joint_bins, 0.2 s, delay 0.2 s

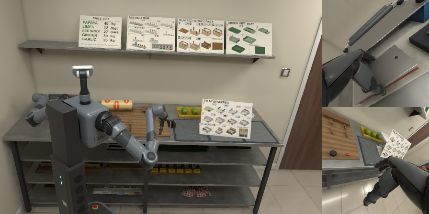R joints 4 61 3 138 48 -88 41, 489 -303 201, 0 0 -100, 100 -1 0, 96, tips 16 -10 123, 29 103 124, 6 104 125, -18 104 121. L joints -41 43 52 91 60 -59 -3, 175 781 40, -1 -1 -100, -74 -68 1, 84, tips 16 3 123, 28 -97 125, 6 -98 125, -17 -98 122. Torso joints 675. Base. Camera -781 -1241 1131, 71 56 -43, 64 -77 6

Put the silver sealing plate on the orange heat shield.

127 128 129 128 128 128 128 254 128 128 128 128 128 128 128 128 128 128 128 128 128 128 128 128 128 128 128 184 128 128 128 128 128 127 128 128 128 128 127 128 128 128 128 128
